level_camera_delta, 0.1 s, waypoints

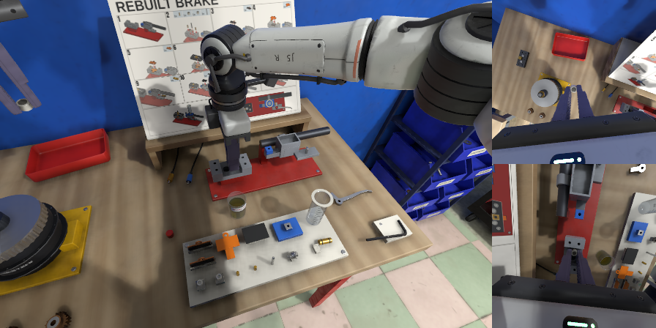R -32 407 373, 0 100 0, 28 0 -96, 13. L -342 195 306, -19 97 18, 71 0 71, 15. Base. Head 0 48. Camera 481, 0 74 67, 100 0 0

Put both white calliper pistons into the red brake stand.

R501509500500500500487 L500500500500500500485 B500500499 E495500
